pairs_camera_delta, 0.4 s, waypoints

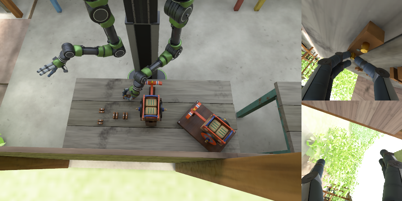R -720 -182 1182, -73 67 -13, 19 1 -98, 126, tips 0 -75 146, 12 74 147, -12 74 147. L -200 -39 1359, -67 24 70, 31 95 -4, 7, tips 0 15 146, 12 -11 147, -12 -8 147. Base. Camera 1302, -2 -35 -94

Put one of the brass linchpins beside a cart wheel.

R: position x=+0 y=+2 z=+1 thumb thumb_x=+0 thumb_y=+0 thumb_z=+0 index index_x=+0 index_y=+0 index_z=-1 middle middle_x=+0 middle_y=+0 middle_z=+0 | L: position x=+0 y=+1 z=+1 rotation rx=+0.2 ry=-0.1 rz=-0.4 grip=-7 thumb thumb_x=+0 thumb_y=-22 thumb_z=-11 index index_x=+0 index_y=+17 index_z=-8 middle middle_x=+0 middle_y=+15 middle_z=-8 | base forward=+0 left=+1 turn_left=+0.0
